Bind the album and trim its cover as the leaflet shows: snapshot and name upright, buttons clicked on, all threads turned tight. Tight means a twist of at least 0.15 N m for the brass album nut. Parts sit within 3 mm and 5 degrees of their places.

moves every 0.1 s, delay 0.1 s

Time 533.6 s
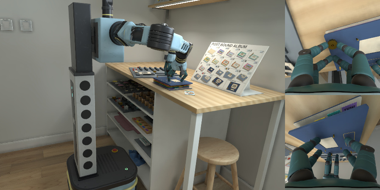C517 R554557543494583556401500489058t519463632i519537631m481537631r481463631e520500447 L550559579491600499518500402018t519517631i519483631m481495626r481506627e497493629

L499499502500509499500i504526487e500497500
L499499502500512499500i504526487
L499499502500514500500i504526487
Rt500500499 L499500502500514500500i504527487
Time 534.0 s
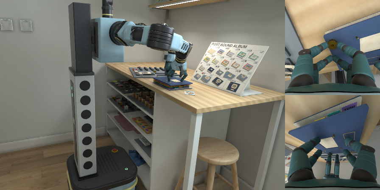C517 R554557544495583556401500490058t519463632i519537631m481537631r481463631e520500447 L550559579491600499506500400018t519517631i519483631m481495626r481506627e497493629

L499500502500514500500i504526487
L500500503500514500500t499483493i504527487
L500499503500514500500i504527487
L500499502500510500500i504526487
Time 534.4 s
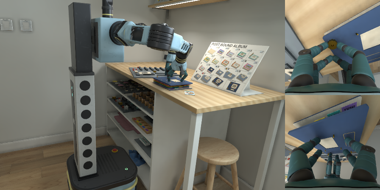C517 R554558544494583556401500490058t519463631i519537631m481537631r481463631e520500447 L550559580491600501491500400018t518517631i519483631m481495626r481506627e497493629

Li504526487
Li504526487
Rt500500501 Li504527487r500487493
Li504527487
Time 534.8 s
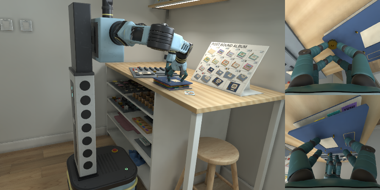C517 R554558544494583556401500490058t519463631i519537631m481537631r481463631e520500447 L550559580491600501486500401018t518517631i519483631m481495626r481506627e497493629

Ri500499501 Li504527487
Li504527487
Li504526487
Li504526487
Li504526487
L500499501i504526487
Li504526487
Li504526487
Li504526487
Li504526487
Li504526487
Li504526487
L500499502500505500500i504526487
L500499503500514499500i504526487
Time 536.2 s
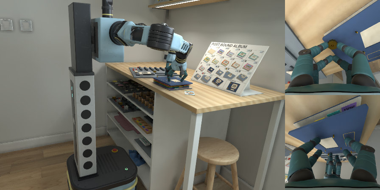C517 R554557543494583556401500490058t518463631i519537631m481537631r481463631e520500447 L550559580491600501486500401018t518517631i519483631m481495626r481506627e497493629

Rt501500500 L500499504499521499500i504526487
L501499504499526500500i504526487
L501499504500523500500i504527487
Ri500499501 L500499503500516500500i504526487
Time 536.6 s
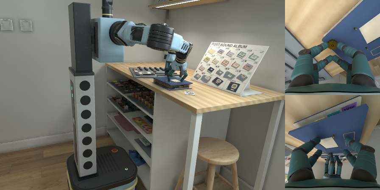C517 R554557543494583556401500490058t519463631i519537631m481537631r481463631e520500447 L550559581491600502469500405018t518517631i519483631m481495626r481506627e497493629

Li504527487
Li504527487
Li504527487
Li504526487
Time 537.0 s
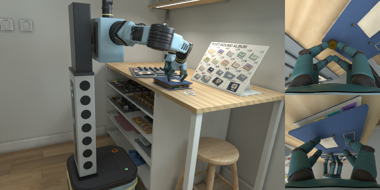C517 R554557544494583556401500490058t519463631i519537631m481537631r481463631e520500447 L550559582492600504456500410018t518517631i519483631m481495626r481506627e497493629

Li504526487
L500499501500505500500i504526487
Rt500500499 L501499502500513500500i504527487
L501499503500521500500i504527487
L502499504499526499500i504527487
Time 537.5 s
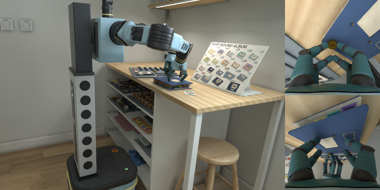C517 R554557544494583556401500490058t519463631i519537631m481537631r481463631e520500447 L551559582492600504449500414018t518517631i519483631m481495626r481506627e497493629

L502499504499523499500i504527487
Rt500500501 Li504527486
L500499502500508500500i504526487
Li504526487
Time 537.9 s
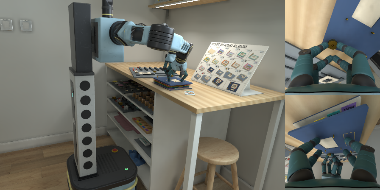C517 R554558543494583556401499490058t519463631i519537631m481537631r481463631e520500447 L551559583493600505432499427018t518517631i519483631m481495626r481506627e497494629

Li504527487
Li504527486
Li504527486
L500499501500505500500i504527487
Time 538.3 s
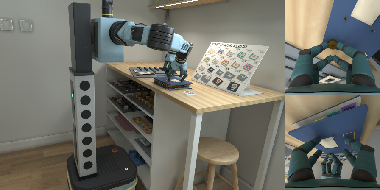C517 R554557543494583556401500490058t519463631i519537631m481537631r481463631e520500447 L551559583493600506430499428018t518517631i519483631m481495626r481506627e497494629

L501499502500513500500i504527487
L502499502500521500500i504527486
L503499503500525499500i504527486
L502500503499523499500i504527486
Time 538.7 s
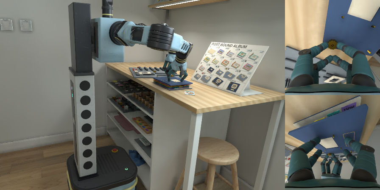C517 R554557543494583556401500490058t519463631i519537631m481537631r481463631e520500447 L552559583494600507419500442018t519517631i519483631m481495626r481506627e497494629

Li504527486m500513493
L501500499500508500500i504527486
Li504527487
L500499498i504527487
